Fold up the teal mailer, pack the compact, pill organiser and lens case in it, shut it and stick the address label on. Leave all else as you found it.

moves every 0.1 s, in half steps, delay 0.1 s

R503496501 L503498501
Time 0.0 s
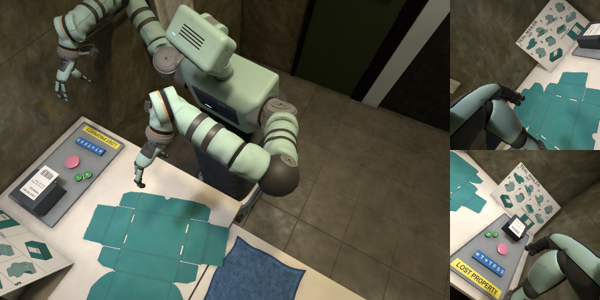C561 R366672404500600500441500419081t513490603i518589604m503590605e406638491 L448660321500600500559500581081t513510603i518411604m503410605e526631303

R503490501e501488497 L505490502e504488505
R505476502e510464498 L506476504e515460518
R508460505498500501500e513442499 L506460504499500503500e521438526
R507448506e509434501 L508448503e520430529
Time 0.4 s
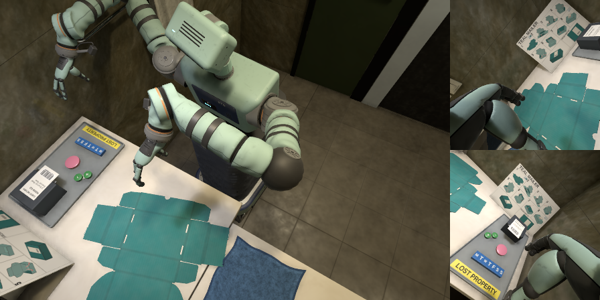C561 R366669404500600500441500419081t513490603i518589604m503590605e408634491 L448657321500600500559500581081t513510603i518411604m503410605e528626305

R506442504e501436497 L508442503e515432528
R503452501e497446497 L503452501500500500500e510444522
R499462498e495452498 L499462498e506454515
R500466496e494456500 L500466496e505458513
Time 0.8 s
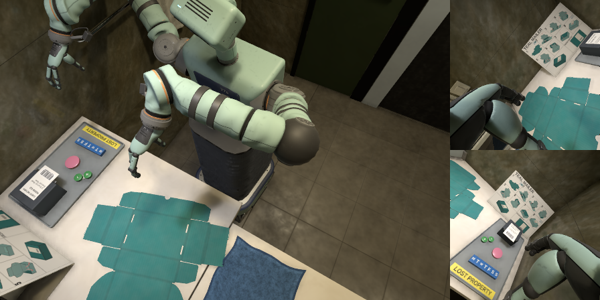C561 R367657405500600499441500419081t513490603i518589604m503590605e410620491 L449645322499600499559501581081t513510603i518411604m503410605e532611312

R501462497e494458500 L501462497e506456515
R503460501e494458500 L503462501e505456513
R504460500e493458498 L504462500e505456513
R502464499e492458497 L504466499500500500500e502458512
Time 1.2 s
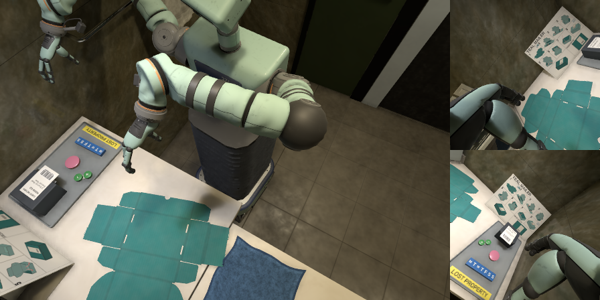C561 R367649404500600499441500419081t513490603i518589604m503590605e409611491 L448637322500600499559501581081t513510603i518411604m503410605e533601315

R501476497e490462497 L501478497e501464508
R501492497e494476496 L500492496e500480504
R502500499502500499500
hold
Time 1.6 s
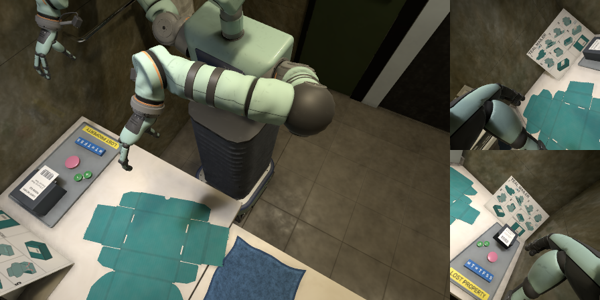C561 R367646404501600500441500419081t513490603i518589604m503590605e408602491 L448634321500600500559500581081t513510603i518411604m503410605e534593317

hold
hold
L503494503500500500500 B500500501
B502501511
